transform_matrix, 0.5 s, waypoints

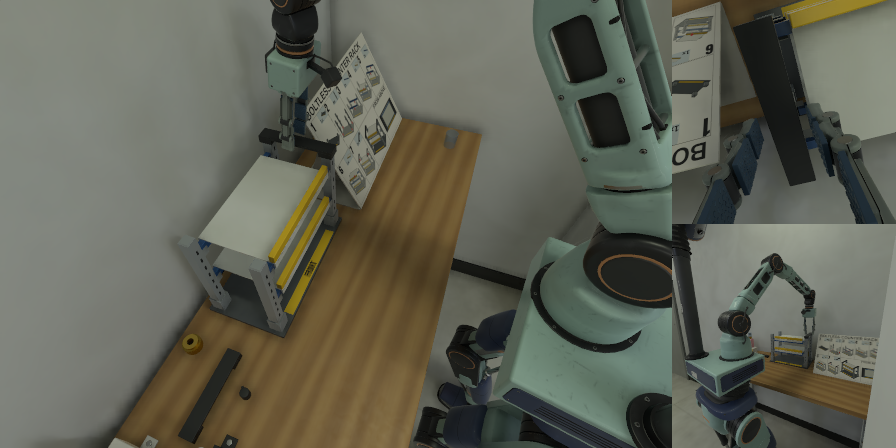R 615 -101 1077, 13 2 -99, -14 99 0, 46. Base. Camera 216 395 1564, 33 -53 -79, -87 -50 -3
matrix: -0.982 -0.138 0.129 0.615 -0.136 0.990 0.020 -0.101 -0.130 0.002 -0.991 1.077; gripper: 0.046
base: 0.000 0.000 0.000

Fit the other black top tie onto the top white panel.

matrix: -0.981 -0.147 0.126 0.607 -0.145 0.989 0.022 -0.061 -0.127 0.003 -0.992 1.118; gripper: 0.049
